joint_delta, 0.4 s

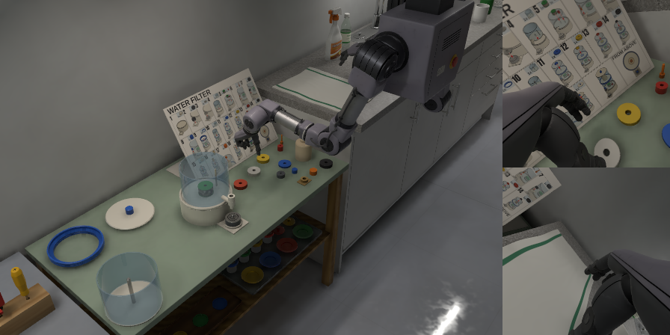R joints -5 15 133 0 -80 0, 443 -351 316, 19 -25 -95, 98 7 18, 96, tips 15 -12 123, 26 105 124, 5 106 125, -16 106 122, -40 102 103. L joints 16 -2 81 13 -67 -10, 556 204 119, -11 -16 -98, -98 20 8, 65, tips 15 -7 124, 24 -87 125, 5 -87 125, -11 -40 66, -27 -38 59. Torso joints 561. Base. Camera -629 1502 1245, 56 -60 -57, -75 -66 -3

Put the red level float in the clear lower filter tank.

R500501500502500501500 L508481440488544482501t500500500i500500500m500500500r500500500l500500500 B500500500
